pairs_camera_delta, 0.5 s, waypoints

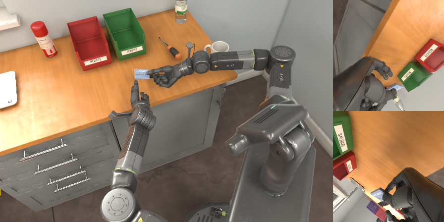R -72 -155 1105, -98 3 -20, -17 45 88, 0, tips 15 39 125, 16 57 126, 6 44 65, -10 43 57, -22 41 52. L -126 -101 1066, -8 -90 42, 15 -43 -89, 30, tips 15 -24 124, 24 -69 125, 6 -69 126, -10 -41 65, -21 -40 59. Camera 902, -3 -59 -81

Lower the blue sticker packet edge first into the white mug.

R: position x=+5 y=-3 z=+2 rotation rx=+2.1 ry=+2.1 rz=-3.4 thumb thumb_x=+1 thumb_y=+9 thumb_z=-3 index index_x=+1 index_y=-8 index_z=-2 middle middle_x=+0 middle_y=+0 middle_z=+0 ring ring_x=+0 ring_y=+0 ring_z=+0 little little_x=+0 little_y=+0 little_z=+0 | L: position x=-26 y=+12 z=-14 grip=-1 thumb thumb_x=+0 thumb_y=+0 thumb_z=+0 index index_x=+0 index_y=+0 index_z=+0 middle middle_x=+0 middle_y=+0 middle_z=+0 ring ring_x=+0 ring_y=+1 ring_z=+1 little little_x=+0 little_y=+1 little_z=+1
